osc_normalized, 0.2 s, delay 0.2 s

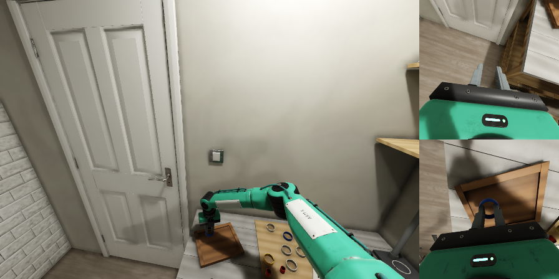R 682 -282 837, -1 -1 -100, -20 -98 1, 21. L 434 190 863, 63 -27 -73, -40 -91 -1, 30. Base. Camera 140 -38 1604, 85 -38 -35, -41 -91 0

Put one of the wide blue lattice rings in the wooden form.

[0.017, 0.028, -0.088, 0.000, 0.000, 0.000, 0.55, 0.000, 0.002, 0.000, 0.000, 0.000, 0.000, 0.46, 0.000, 0.000, 0.000]
